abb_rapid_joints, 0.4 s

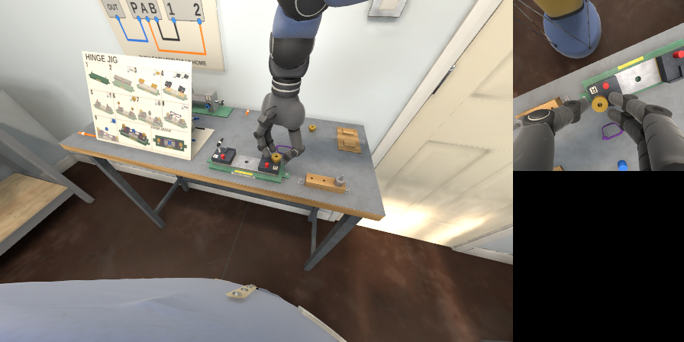R joints 128 12 -99 124 -67 30 136, 494 111 86, -1 0 -100, 34 94 0, 31, tips 0 -28 176, 15 26 178, -15 26 178. Torso joints 463. Base. Camera 128 27 427, 61 25 -75, 38 -93 0
MoveAbsJ [127.7,11.8,-98.6,123.9,-67.3,30.1,135.6], vmax, fine, tool0;
g_MoveTo 31.3;
Set_thumb [0.0,-27.5,176.5];
Set_index [15.2,26.3,177.8];
Set_middle [-15.2,26.3,177.7];
Set_torso [463.0];
Set_base [0.0,0.0,0.0];

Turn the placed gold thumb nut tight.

MoveAbsJ [130.2,11.1,-101.3,123.5,-64.5,31.2,91.6], vmax, fine, tool0;
g_MoveTo 31.7;
Set_thumb [0.0,-27.6,176.4];
Set_index [15.2,25.9,177.7];
Set_middle [-15.2,26.1,177.8];
